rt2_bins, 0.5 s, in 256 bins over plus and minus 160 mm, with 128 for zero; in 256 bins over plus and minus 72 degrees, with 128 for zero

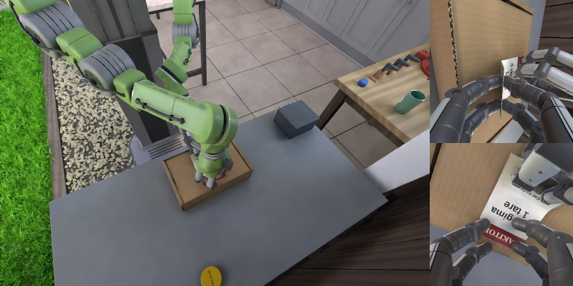R 572 70 890, 0 1 -100, -50 87 1, 26, tips 19 -21 147, 18 21 146, -18 23 146, -18 -21 146. L 492 69 899, 77 -1 -64, 64 2 77, 0, tips 18 6 146, 18 -5 146, -18 -6 145, -18 6 146. Base. Camera 779 -48 1449, -46 27 -85, 47 88 2

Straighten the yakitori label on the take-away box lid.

0 128 128 128 128 128 128 191 127 128 128 128 129 128 128 128 128 128 127 128 128 127 130 128 131 128 255 128 136 131 128 118 131 127 119 131 127 140 134 128 128 128
